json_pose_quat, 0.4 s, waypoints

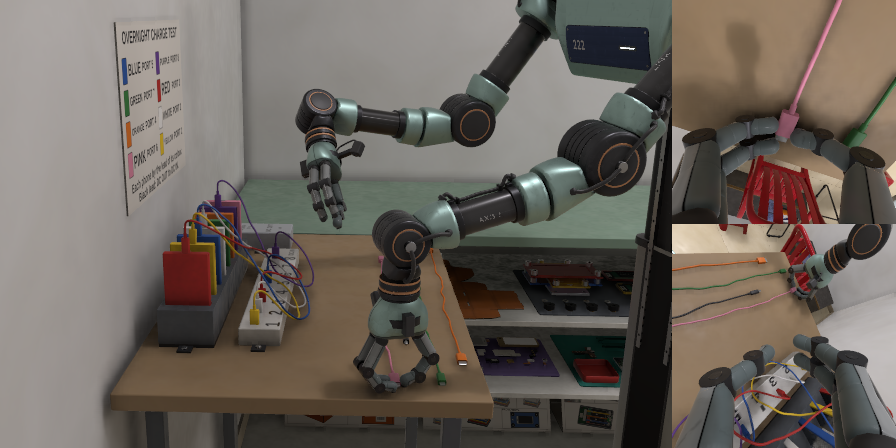R 576 -113 1047, 5 72 -69, 58 54 61, 20, tips 0 -19 146, 12 18 147, -12 18 147. L 562 189 858, 0 0 -100, -100 -4 0, 10, tips 0 15 128, 12 -13 130, -12 -12 129. Base. Camera 935 1130 1398, -27 -92 -27, -96 28 1
{"right": {"position": [0.576, -0.113, 1.047], "rotation": [0.097, -0.291, -0.872, -0.381], "gripper": 0.020, "thumb": [0.000, -0.019, 0.146], "index": [0.012, 0.018, 0.147], "middle": [-0.012, 0.018, 0.147]}, "left": {"position": [0.562, 0.189, 0.858], "rotation": [0.000, 0.721, -0.693, -0.002], "gripper": 0.010, "thumb": [0.000, 0.015, 0.128], "index": [0.012, -0.013, 0.130], "middle": [-0.012, -0.012, 0.129]}, "base": [0.000, 0.000, 0.000]}

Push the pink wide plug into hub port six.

{"right": {"position": [0.575, -0.114, 1.047], "rotation": [0.095, -0.291, -0.873, -0.380], "thumb": [0.000, -0.019, 0.145]}, "left": {"position": [0.561, 0.189, 0.857], "gripper": 0.000, "thumb": [0.000, 0.007, 0.125], "index": [0.012, -0.005, 0.127], "middle": [-0.012, -0.008, 0.128]}, "base": [0.000, 0.000, 0.001]}
